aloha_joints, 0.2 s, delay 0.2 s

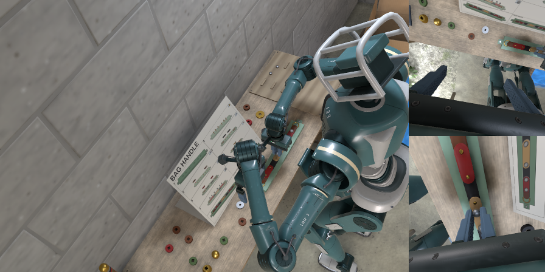R joints 64 5 -88 103 -115 94 6, 316 66 41, 0 1 -100, 100 0 0, 13. L joints 118 91 -84 136 -65 113 -130, 250 343 293, 0 0 -100, 0 -100 0, 110. Torso joints 360. Base. Camera -143 828 1493, 44 -39 -81, -83 -53 -19
[2.059, 1.595, -1.467, 2.370, -1.130, 1.978, -2.273, 1.00, 1.124, 0.088, -1.543, 1.793, -2.010, 1.644, 0.109, 0.12, 0.360, 0.000, 0.000, 0.000]

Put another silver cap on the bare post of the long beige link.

[2.059, 1.595, -1.467, 2.370, -1.130, 1.978, -2.273, 1.00, 1.113, 0.048, -1.560, 1.743, -2.025, 1.626, 0.106, 0.00, 0.360, 0.000, 0.000, 0.000]
